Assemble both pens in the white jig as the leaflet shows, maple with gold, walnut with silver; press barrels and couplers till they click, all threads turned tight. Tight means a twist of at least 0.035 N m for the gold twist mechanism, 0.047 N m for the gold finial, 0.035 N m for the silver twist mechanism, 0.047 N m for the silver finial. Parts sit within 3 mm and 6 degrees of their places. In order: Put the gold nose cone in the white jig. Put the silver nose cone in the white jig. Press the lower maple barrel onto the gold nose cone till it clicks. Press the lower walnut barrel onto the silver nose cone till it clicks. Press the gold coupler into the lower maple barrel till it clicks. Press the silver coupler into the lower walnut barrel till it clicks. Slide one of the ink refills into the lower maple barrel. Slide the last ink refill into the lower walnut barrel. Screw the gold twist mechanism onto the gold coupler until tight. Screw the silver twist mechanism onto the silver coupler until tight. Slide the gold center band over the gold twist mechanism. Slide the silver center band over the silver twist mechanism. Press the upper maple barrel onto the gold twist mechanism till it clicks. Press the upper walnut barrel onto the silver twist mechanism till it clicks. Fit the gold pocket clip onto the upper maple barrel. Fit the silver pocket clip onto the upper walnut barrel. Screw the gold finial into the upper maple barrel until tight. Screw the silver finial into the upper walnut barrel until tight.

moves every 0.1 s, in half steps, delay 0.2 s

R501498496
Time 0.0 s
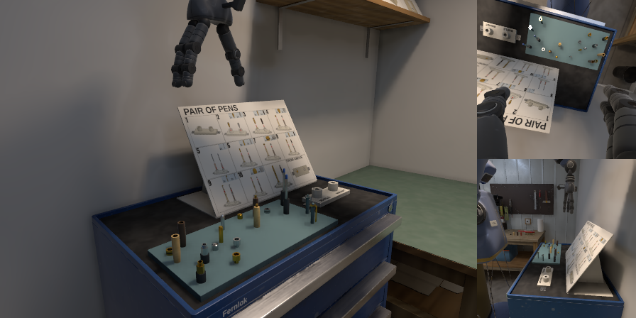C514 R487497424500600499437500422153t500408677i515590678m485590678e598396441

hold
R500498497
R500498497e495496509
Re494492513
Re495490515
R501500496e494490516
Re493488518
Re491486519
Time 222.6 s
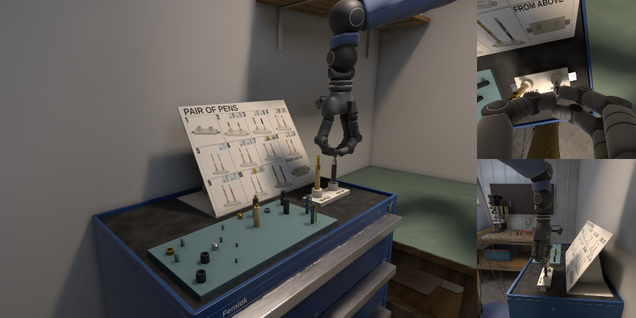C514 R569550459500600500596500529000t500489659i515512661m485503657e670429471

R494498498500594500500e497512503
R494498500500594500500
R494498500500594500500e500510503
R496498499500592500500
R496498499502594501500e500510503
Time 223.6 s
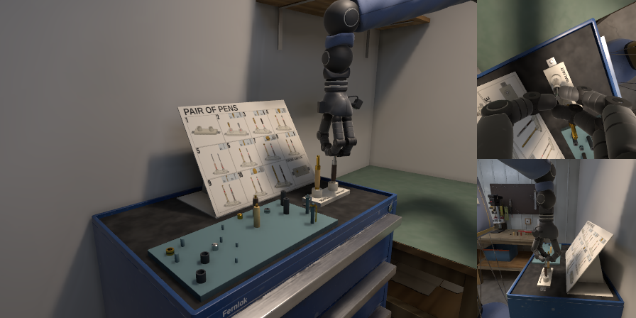C514 R567550461500600500506500400000t500489659i515512661m485502657e669434473

R503498503500594500500
R504498501500594500500e507510501
R504498501500594500500
R504498501502594501500e513510500
R506498500502594501500
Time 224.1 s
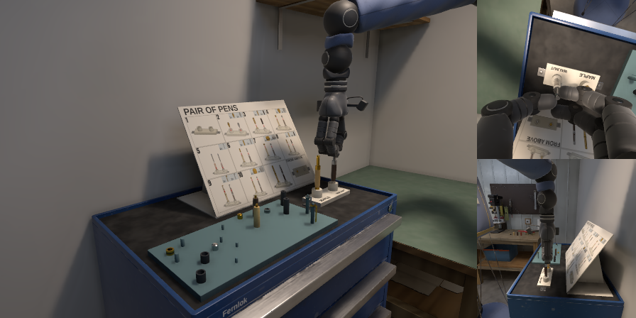C514 R567550463500600500425500434000t500489659i515512661m485502657e670436473

R507498498500594500500
R507498498500594500500e510512501
R505498497500594500500
R507498495500592500500e508508499
R508498494500594500500e511506499
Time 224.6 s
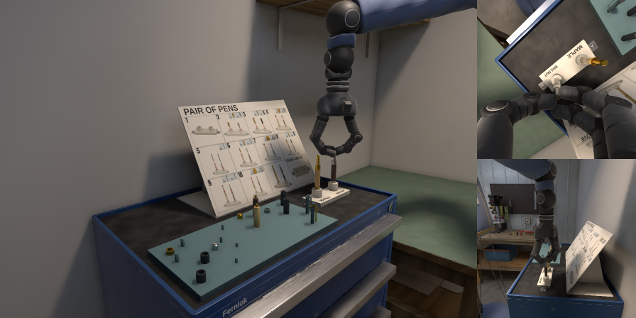C514 R569550463500600500402500519000t500489659i515512661m485502657e673438473

R505498494500588500500e506508500
R504498493500574500500e507512501
R502498494500550500500t500504498i500493497m500499500e507510501
R503498497501522498500t500500501i500499500m500499500
Rt500498500i500502500m500502500
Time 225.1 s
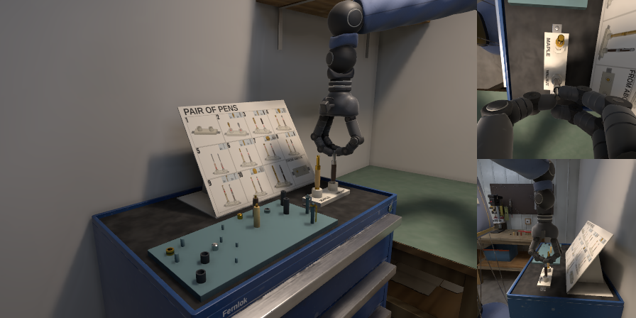C514 R570551462500600500440500580000t500489659i515512661m485502657e674440473

Rt500497500i500503500m500503500
Rt500496500i500505500m500505500
Rt500493500i500507500m500511501
Rt500495500i500503500m500511502
Ri500501499
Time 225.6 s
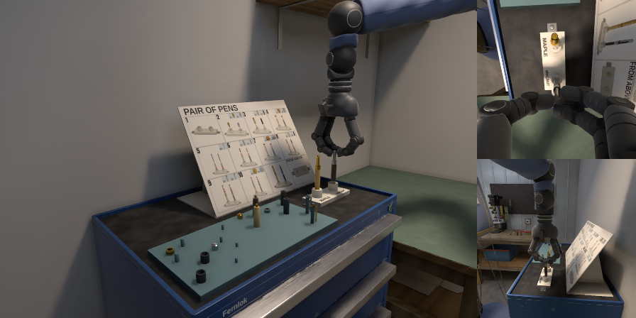C514 R570551463501600500442500581005t500484659i515516661m485507658e674439473

hold
Rm500502501
R500496497500484500500
R498496499500460500500m500501501
R496496499500436500500e503496500
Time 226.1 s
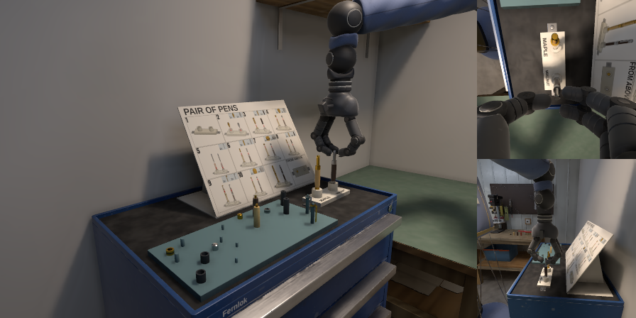C514 R570551463501600500438500578013t500481659i515517660m485516660e674439473

R496496499500418500500
R496496499500408500500
R494498498500406500500e497496500
R494498498500406500500
R493496496500406500500e493494499
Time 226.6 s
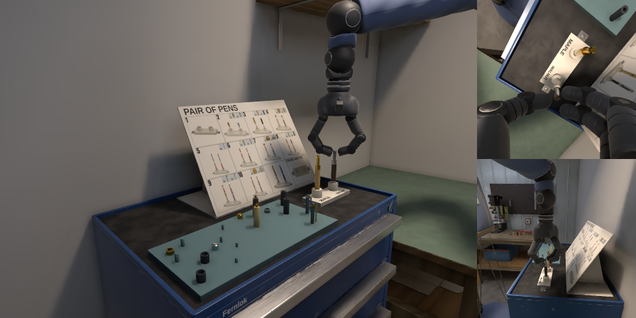C514 R569551463500600500401500513014t500481659i515517660m485516660e673438473

R494496495500404500500e493492499
R494496495500406500500e493492499
R495496493500406500500
R497496492500406500500
R498496490500408500500e500496500
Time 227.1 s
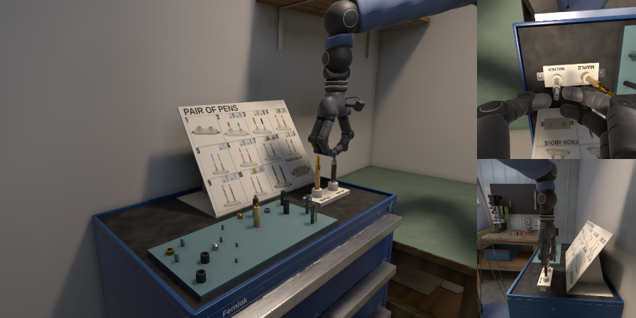C514 R567551463500600500423500436014t500481659i515517660m485516660e671435473

R498498490500406500500e496492499
R498496490501406498500e494496500
R501496490501406498500e500496500
R501496490500406500500e501494498
R502496491500406500500e504496498
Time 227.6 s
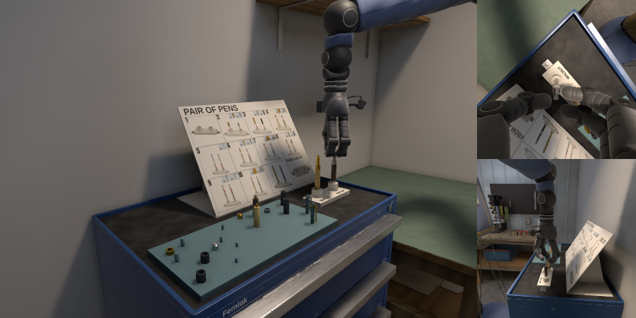C514 R567550461501600500512500401014t500481659i515517660m485516660e669433473

R504496493500406500500e504496498
R504498493500408500500e508498499
R504496493500406500500e508498499
R507496492500404500500e507498498
R507496495500406500500e510498498
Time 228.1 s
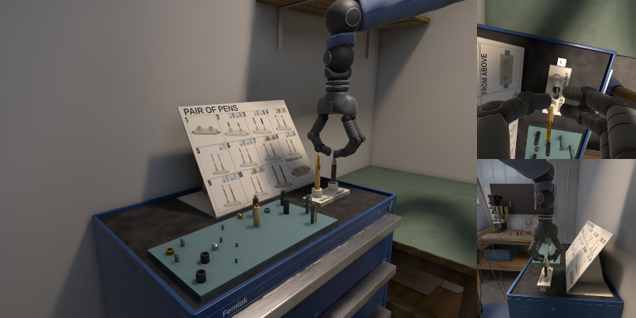C514 R568550460500600500586500448014t500481659i515517660m485516660e669431472

R507498495500406500500e507498498
R507496495500408500500e510498498
R507496498500410500500e505496497
R506496500500410500500
R504496501500410500500
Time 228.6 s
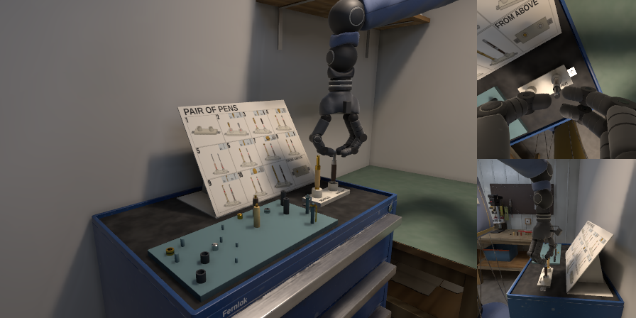C514 R569550459500600500594500535014t500481659i515517660m485516660e671429471

R504498501500410500500e504500498
R504498501500410500500
R504496501501408498500
R502496501501416498500e503496500
R499496502500428500500
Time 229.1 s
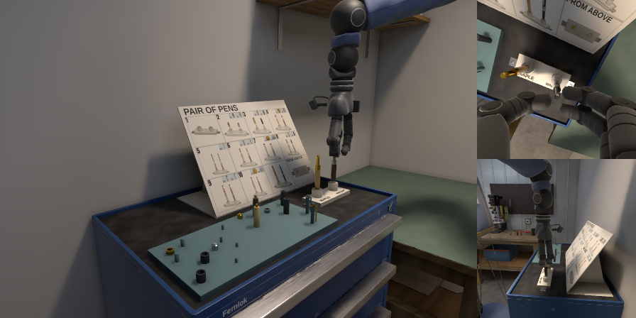C514 R571550461500600500533500595014t500481659i515517660m485516660e672428471

R500496500500448500500e501496498
R501498498500476500500
R503496497500494500500
R501496496
hold
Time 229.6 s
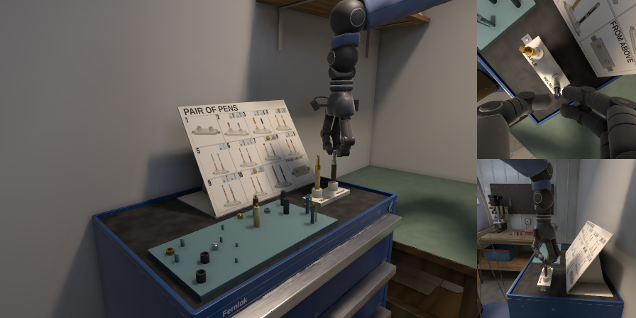C514 R570550461500600500493500600014t500481659i515517660m485516660e672426471

hold
R500498497
R501500498t500505500i500496500m500496500
R501500498t500506500i500495500m500495500
Ri500495500m500495500
Rt500504500i500495500m500495500
Rt500504500i500495500m500495500
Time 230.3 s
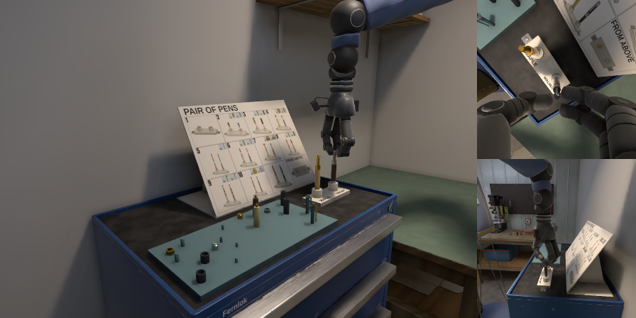C514 R571551462500600500494500600006t500485659i515514660m485513660e672427471

Rt500501500i500498500m500495500
Rt500503497i500496498m500497498
Rt500508493i500492494m500495495
Rt500513490i500489492m500492493
R500498497t500512491i500489493m500493495
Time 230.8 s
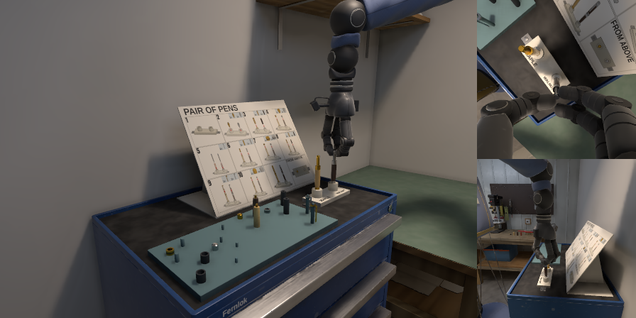C514 R571550462500600500494500600000t500488659i515511661m485507660e672427471

R500500497t500513492i500486493m500494498
hold
hold
Rm500496498
hold
hold
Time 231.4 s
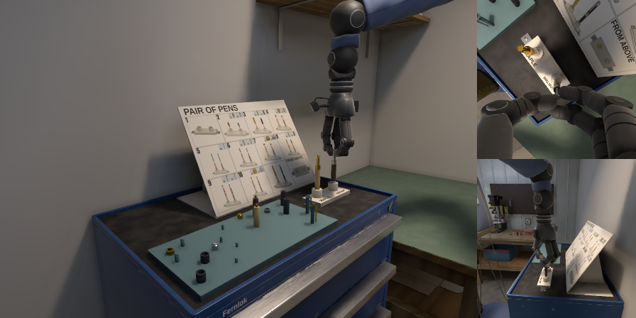C514 R571551462500600500494500600000t500489658i515513660m485501656e672427471

R500500494500516500500
R501500493500534500500t500513492i500484492
R501500493500548500500
R499500492500562500500e499506502
R497500492500566500500
R497500492500566500500
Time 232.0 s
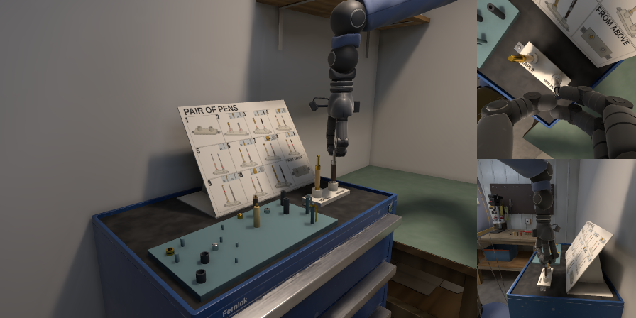C514 R570551461500600500529500596000t500490658i515513660m485501656e672428471

R498500493500568500500
R497500492500568500500e496506502
R497500492500568500500e494502500
R495500493500568500500
R495500493500568500500
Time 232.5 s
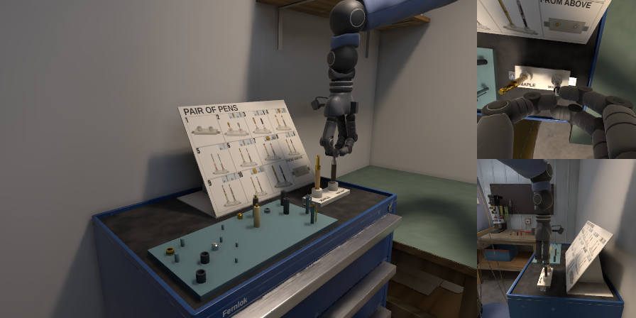C514 R569551460500600500580500559000t500490658i515513661m485502656e671429471

R497500495500568500500
R495500496500568500500e500506503
R495500496500568500500
R494500498500568500500
R496500499500568500500e499508502
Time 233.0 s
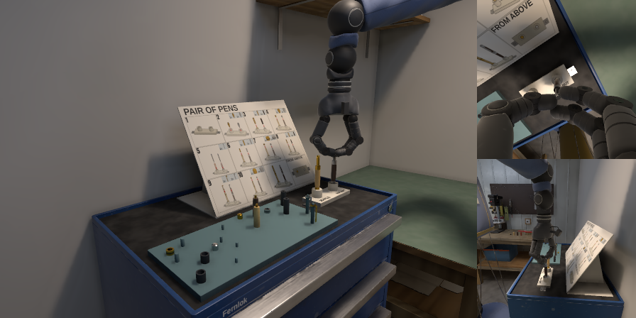C514 R568551459500600500600500499000t500490658i515513661m485502656e670430472

R497500500500566500500
R497500500500566500500
R497500500500568500500
R497500500502568501500e502506501
R497500500502568501500
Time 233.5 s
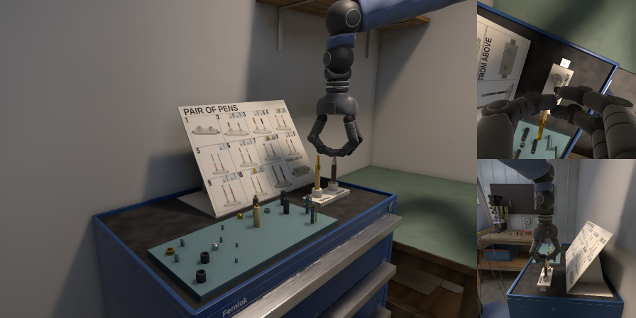C514 R567551460500600500579500439000t500490658i515513661m485502656e669432472

R497500500500566500500
R497500503500566500500
R499500504500568500500e502508501
R500500503500570500500
R502500501502568501500
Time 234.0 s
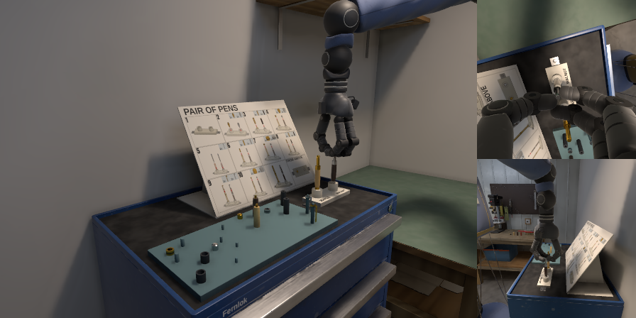C514 R566551461500600500527500404000t500490658i515513661m485502656e669433473

R502500501502568501500e503508500
R502500501500566500500t500512493i500483491m500495498
R503500503500566500500
R503500503500568500500
R504500501500568500500e507510501
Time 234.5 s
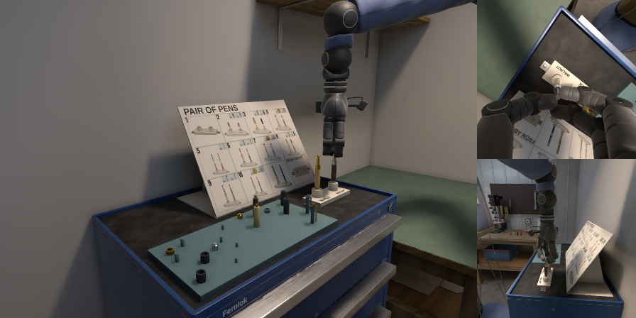C514 R567551462500600500463500407000t500490659i515512661m485501657e670435473

R504500501502568501500
R504500498502568501500
R504500498500568500500e503508500
R506502500500566500500
R506500500500566500500
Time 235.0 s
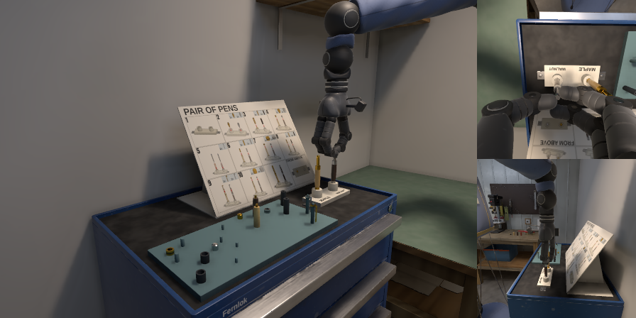C514 R568551463500600500414500448000t500489659i515512661m485501657e671437473

R507500498500568500500
R505502497501568498500e504506501
R505502494501568498500
R505500494502568501500
R505502494502568501500e508508499
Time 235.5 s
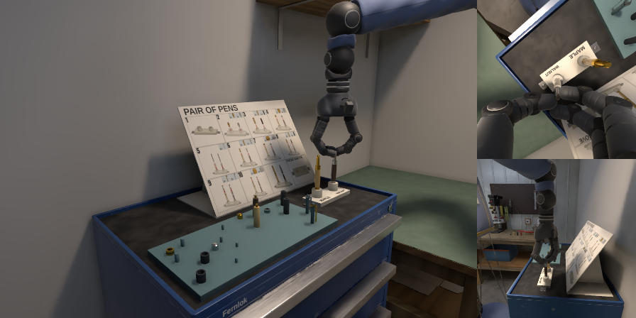C514 R569551463500600500400500503000t500489659i515512661m485501657e673438473

R505502494500568500500e506504500
R505502494500568500500e503508500
R505502494500564500500
R502502494500554500500
R502502494500542500500
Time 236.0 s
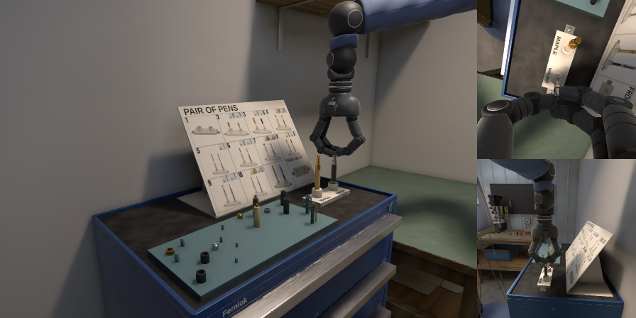C514 R570551463500600500422500563000t500489659i515512661m485501657e674439473

R501502496501524498500
hold
hold
R503502497500500500500
R503500497t500510495i500486493m500497498
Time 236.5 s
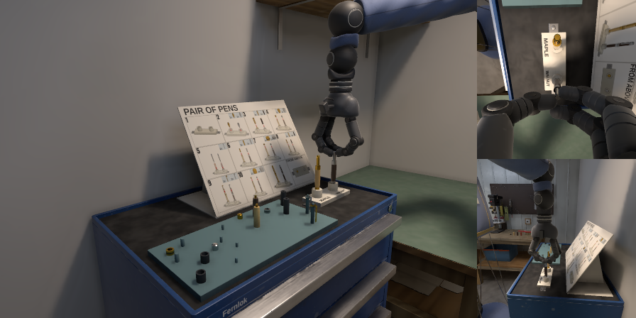C514 R570551462500600500440500580000t500489659i515512661m485501657e674440473

R500498500t500503498i500495498m500499499
R499498502t500499500i500501500m500501500
Rt500498500i500502500m500502500
R500494497t500499500i500501500m500501500
R500480497t500499500i500502500m500501500e507490498
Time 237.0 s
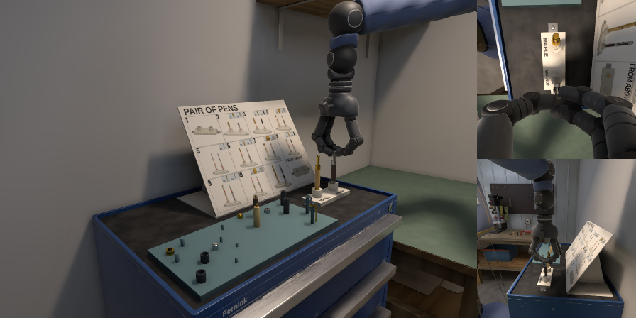C514 R570551463500600500440500580000t500488659i515513661m485502657e674440473

R497464495t500494500i500506500m500508501e504474495
R483456483500498500500t500488500i500512499m500514501e484458494
R466460468500494500500t500490500i500508499m500517502e463460497
R444476452501490498500i500504499m500513502e436468503
R428498440500488500500t500498499m500508502e415482506
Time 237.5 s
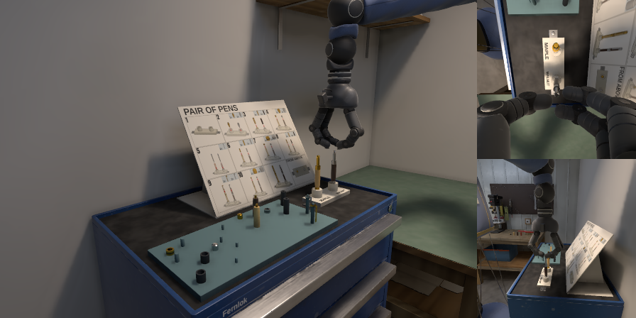C514 R566543460500600500438500579017t500478659i515522660m485514658e670432472

R418510432500486500500e405488505
R418514429500482500500e400492503
R420516428499480502500e401496499
R421518429499480502500m500501500e399498495
R420518431499480502500e397502491
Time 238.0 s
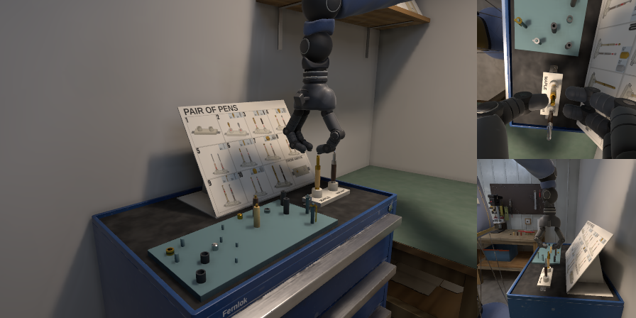C514 R544546442501600500427500569023t500477658i515523660m485521660e642427473

R417518431499478502500e401504489
R417518431500478503500e402508485
R417518431500478503500e399510479
R418518429499478502500e400510475
R417518428499476502500e397514469
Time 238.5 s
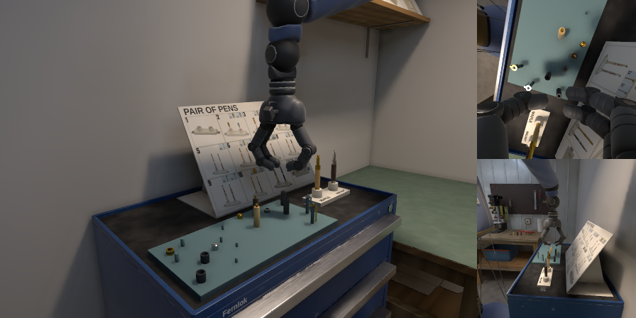C514 R521552423501600500415500552024t500476658i515523660m485522660e611426468

R420518431502478501500e404512467
R420518431502480501500e405514463
R418518429499480502500e406516459
R418518429499480502500e409520456
R418518429500482503500e413518451
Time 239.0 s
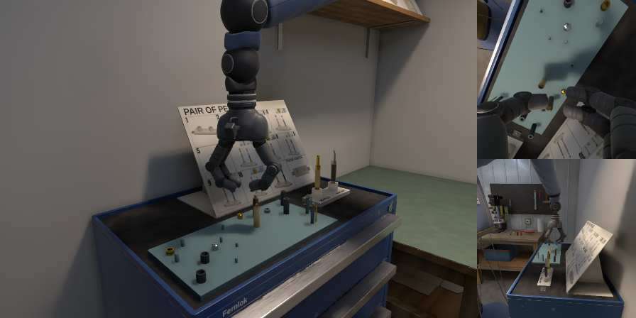C514 R498558404501600500406501533024t500476658i515523660m485522660e582429457

R418518429500484503500e414518447
R423518433502486501500e420524449
R429518439502490501500e427524450
R439520448500494503500e440520453
R453518457
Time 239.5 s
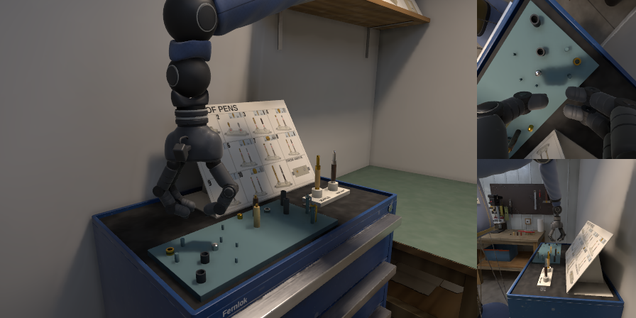C514 R476564386501600500402501519024t500476658i515523660m485522660e558433441

R466516468
R479516482
R491510489
hold
hold
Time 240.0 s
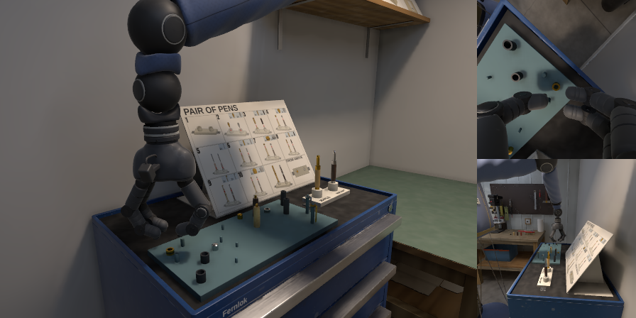C514 R468569379500600500402500518024t500476658i515523660m485522660e550437435

hold
R501508496
R503518497
R503524497
R503524497
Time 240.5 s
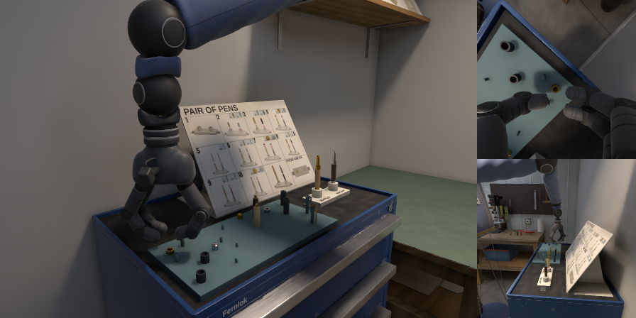C514 R468571378500600500402500518024t500476658i515523660m485522660e549439435

R503520497
R501516496
hold
hold
Rt500504500i500496500m500496500
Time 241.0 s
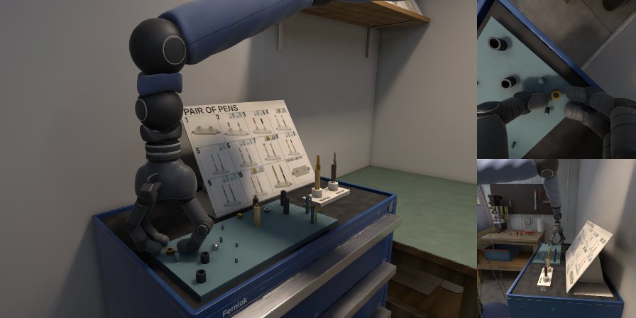C514 R468576378500600500402500518024t500476658i515523660m485522660e548443435

R501498498t500505500i500495500m500495500
Re497500497
Rt500503500i500495500m500495500
Rt500503500i500495500m500495500
Ri500495500m500495500
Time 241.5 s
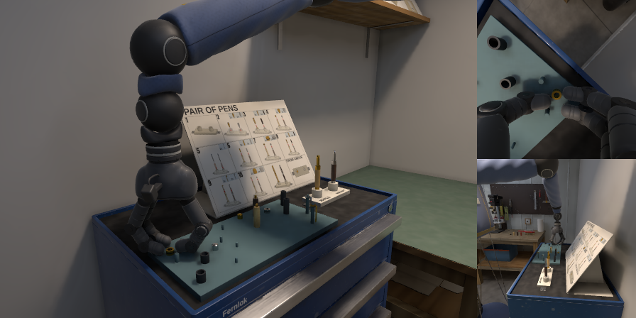C514 R468576379500600500402500518015t500481658i515518660m485518660e548443435

Rt500503500i500495500m500495500
Rt500504500i500495500m500495500
Rt500499500i500501500m500495500
Rt500500499i500499500m500498500
Rt500502498i500497498m500500499
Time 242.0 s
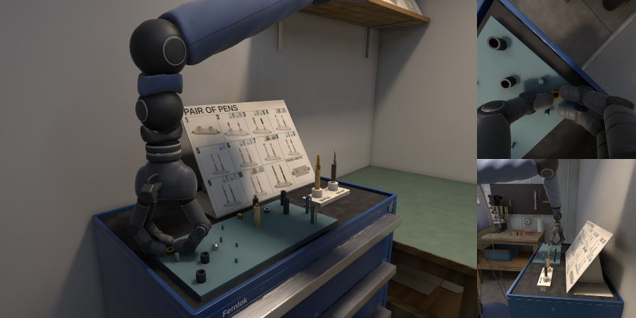C514 R468576378500600500402500518006t500483659i515513661m485510660e548442435

hold
Ri500498499
Ri500497499
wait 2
R501482498
R504466501500498500500
R515454510500496500500
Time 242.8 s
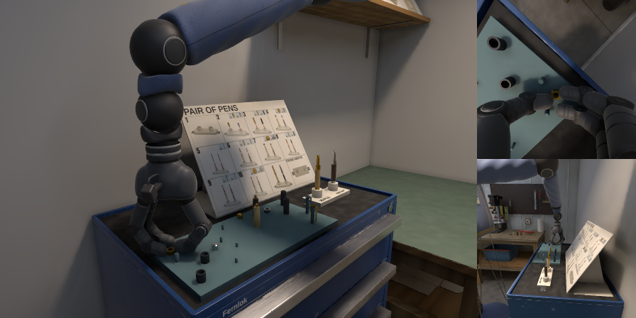C514 R468576378500600500402500518006t500483658i515513661m485510659e549441435

R527452521501494498500e530466520
R544450535501490498500e545460531
R559456545498486499500e561464542
R569462557498484499500m500499500e573468550
R574468561501484498500t500503499e576474550
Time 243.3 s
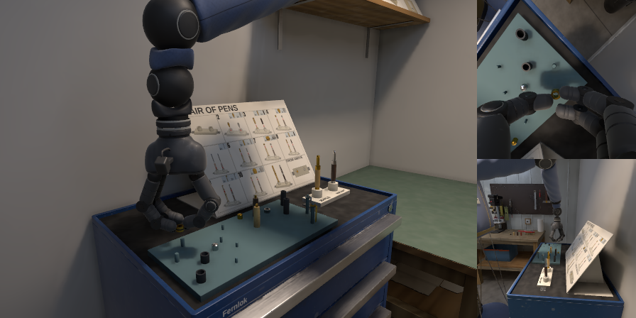C514 R476564385500600500401500511006t500483658i515513661m485510659e560431443

R572472560501482498500i500496498e576478547
R572474560500480497500m500499500e578478544
R574474561500480497500t500503499e583480542
R575474560500480497500e585480539
R574474561501480498500m500499500e588480536
